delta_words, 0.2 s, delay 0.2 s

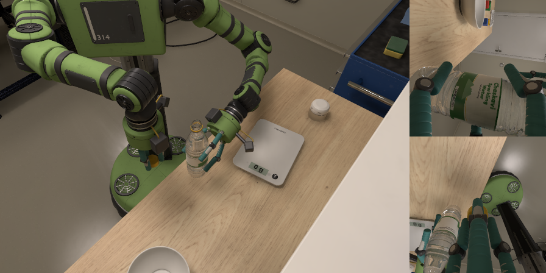R -126 629 413, 0 100 0, -98 0 -22, 31. L -17 704 459, -62 26 -74, 24 -84 -49, 79. Camera 839, 0 79 61, 100 0 0

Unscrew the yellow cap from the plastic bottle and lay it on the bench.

R right 5 down 108 near 2 cw 11 close 12 L right 101 down 9 away 46 ccw 8 close 6
